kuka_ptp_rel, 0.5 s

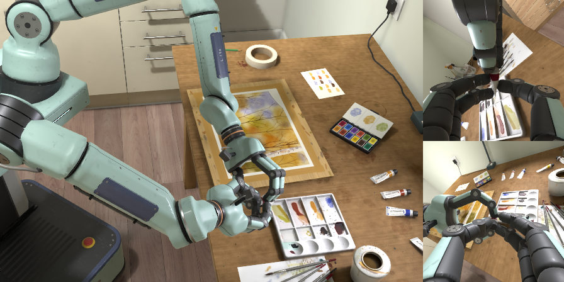R joints -14 70 -5 64 50 48 -6, 771 174 148, 19 82 -54, 78 -46 -42, 8, tips 0 -14 176, 15 20 178, -15 13 178. L joints 33 55 21 102 -41 -34 32, 786 212 112, 80 -46 -39, -57 -36 -74, 7, tips 0 18 158, 15 -14 160, -15 -10 159. Torso joints 515. Camera 1010 -501 1077, -33 61 -72, 85 52 4

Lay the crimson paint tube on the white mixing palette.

R: PTP_REL {A1 3.99, A2 -0.62, A3 7.80, A4 1.58, A5 -5.39, A6 -4.89, A7 -27.82}
R: GRIP(0.0)
R: SET_thumb({thumb_x 0.0, thumb_y -12.1, thumb_z 5.5})
R: SET_middle({middle_x 0.0, middle_y 3.9, middle_z 1.1})
L: GRIP(0.0)
